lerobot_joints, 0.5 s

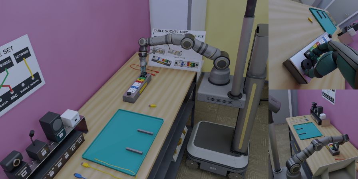R joints -10 52 -4 48 41 84 -99, 563 176 69, 0 0 -100, -18 98 0, 35, tips 8 15 104, 20 62 105, 5 62 105. Torso joints 444. Base. Camera -51 1486 900, 40 -73 -56, -90 -42 -10
{"j1.pos": -9.8, "j2.pos": 52.3, "j3.pos": -4.5, "j4.pos": 47.9, "j5.pos": 40.7, "j6.pos": 84.3, "j7.pos": -99.2, "grip.pos": 43, "thumb_x.pos": 8.4, "thumb_y.pos": 14.6, "thumb_z.pos": 104.2, "index_x.pos": 20.4, "index_y.pos": 61.7, "index_z.pos": 104.8, "middle_x.pos": 5.1, "middle_y.pos": 61.9, "middle_z.pos": 105.1, "t1.pos": 443.7, "forward.pos": 0.0, "left.pos": 0.0, "turn_left.pos": 0.0}

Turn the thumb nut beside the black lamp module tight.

{"j1.pos": -13.9, "j2.pos": 47.3, "j3.pos": -6.9, "j4.pos": 56.8, "j5.pos": 42.8, "j6.pos": 80.6, "j7.pos": -100.1, "grip.pos": 41, "thumb_x.pos": 16.6, "thumb_y.pos": 16.8, "thumb_z.pos": 104.9, "index_x.pos": 20.3, "index_y.pos": 61.3, "index_z.pos": 104.8, "middle_x.pos": 5.0, "middle_y.pos": 61.4, "middle_z.pos": 105.1, "t1.pos": 444.2, "forward.pos": -0.1, "left.pos": 0.0, "turn_left.pos": 0.0}
